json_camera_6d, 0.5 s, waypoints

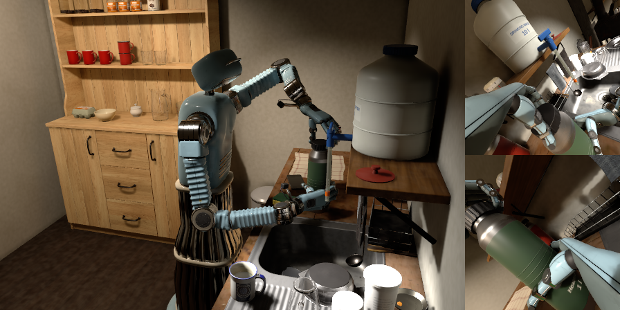R 344 123 1603, 0 -36 93, 100 -7 -3, 91, tips 16 35 129, 25 143 127, 7 142 128, -11 143 122, -27 150 107. L 341 -48 1531, 3 93 36, -61 -27 75, 75, tips 17 -43 128, 25 -133 128, 6 -134 127, -11 -130 122, -28 -132 106. Camera 795, -3 -94 -35
{"right": {"position": [0.344, 0.123, 1.603], "rotation": [-0.071, -0.933, -0.354, 0.997, -0.066, -0.026], "gripper": 0.091, "thumb": [0.016, 0.035, 0.129], "index": [0.025, 0.143, 0.127], "middle": [0.007, 0.142, 0.128], "ring": [-0.011, 0.143, 0.122], "little": [-0.027, 0.150, 0.107]}, "left": {"position": [0.341, -0.048, 1.531], "rotation": [-0.792, 0.242, -0.561, -0.610, -0.266, 0.747], "gripper": 0.075, "thumb": [0.017, -0.043, 0.128], "index": [0.025, -0.133, 0.128], "middle": [0.006, -0.134, 0.127], "ring": [-0.011, -0.130, 0.122], "little": [-0.028, -0.132, 0.106]}}

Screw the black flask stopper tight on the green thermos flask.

{"right": {"position": [0.345, 0.125, 1.604], "rotation": [-0.072, -0.932, -0.355, 0.997, -0.068, -0.025], "gripper": 0.076, "thumb": [0.014, 0.048, 0.130], "index": [0.024, 0.127, 0.129], "middle": [0.006, 0.134, 0.128], "ring": [-0.011, 0.139, 0.123], "little": [-0.027, 0.149, 0.107]}, "left": {"position": [0.344, -0.047, 1.533], "rotation": [-0.951, 0.139, -0.276, -0.307, -0.324, 0.895], "gripper": 0.071, "thumb": [0.016, -0.045, 0.128], "index": [0.025, -0.131, 0.127], "middle": [0.006, -0.134, 0.127], "ring": [-0.011, -0.130, 0.122], "little": [-0.028, -0.132, 0.106]}}
